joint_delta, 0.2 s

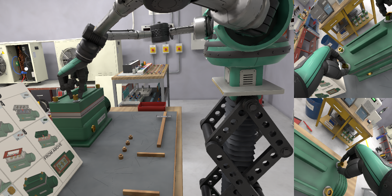R joints 87 12 -87 59 58 -65 50, 658 -17 204, -1 -1 -100, 100 5 -1, 7, tips 15 31 124, 15 62 126, 7 43 74, -10 40 66, -22 39 60. L joints 110 45 -118 97 67 -53 65, 579 187 202, 0 0 -100, -100 -5 0, 6, tips 15 -31 125, 15 -62 126, 6 -43 74, -10 -40 66, -22 -39 60. Torso joints 360. Base. Camera 213 852 374, 16 -95 -27, -99 -15 -6

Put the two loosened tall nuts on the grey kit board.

R500501500501500500500496t500502500i500498500m500500499r500500499l500499500 L500500500500500500500494t502490496i502511496m500500497r500500497l501500498 B500500500
